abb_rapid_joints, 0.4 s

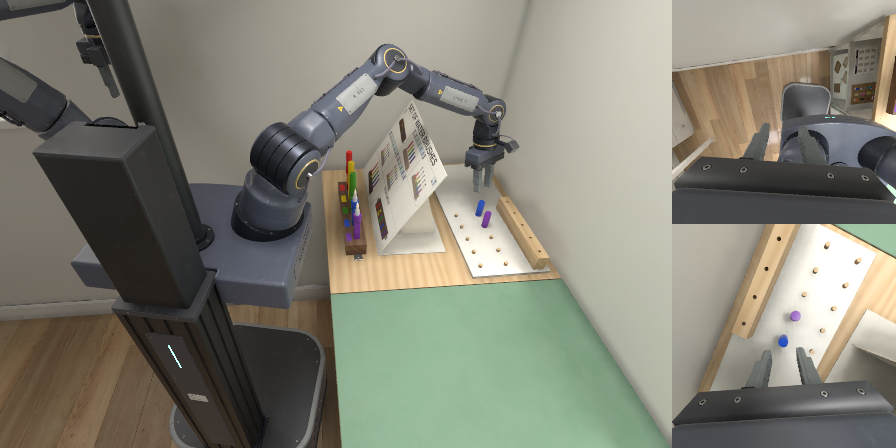R joints 27 67 -65 53 39 62 70, 391 -684 115, -15 -13 -98, -68 73 0, 35. L joints -17 -21 1 121 -18 87 20, 236 234 423, 0 0 -100, 0 -100 0, 40. Torso joints 590. Base. Camera -591 -410 806, 73 12 -67, 15 -99 -2
T_ROB_R: MoveAbsJ [27.1,66.6,-65.1,53.2,38.7,62.3,69.7], vmax, fine, tool0;
T_ROB_R: g_MoveTo 34.6;
T_ROB_L: MoveAbsJ [-16.6,-21.4,1.2,121.3,-18.4,86.6,19.9], vmax, fine, tool0;
T_ROB_L: g_MoveTo 40.5;
Set_torso [589.7];
Set_base [0.0,0.0,0.0];

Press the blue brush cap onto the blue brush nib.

T_ROB_R: MoveAbsJ [28.6,69.7,-65.7,52.1,41.3,60.5,68.7], vmax, fine, tool0;
T_ROB_L: MoveAbsJ [-16.6,-21.3,1.2,121.3,-18.4,86.6,19.9], vmax, fine, tool0;
